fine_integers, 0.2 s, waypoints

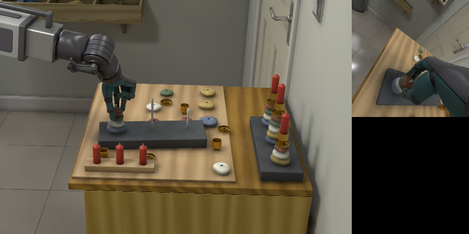R 594 -49 908, 2 -8 -100, 42 90 -7, 33, tips 15 25 121, 24 74 123, 6 73 123, -8 29 64, -17 31 57. Base. Camera 572 -1483 1667, 12 87 -48, 99 -12 3
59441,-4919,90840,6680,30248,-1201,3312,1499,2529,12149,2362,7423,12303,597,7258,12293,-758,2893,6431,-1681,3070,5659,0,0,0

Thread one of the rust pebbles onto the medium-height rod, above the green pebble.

59432,-4962,91154,6677,30249,-1204,3430,1505,2483,12154,2356,7515,12301,597,7334,12297,-858,2893,6431,-1781,3070,5659,-9,7,-1
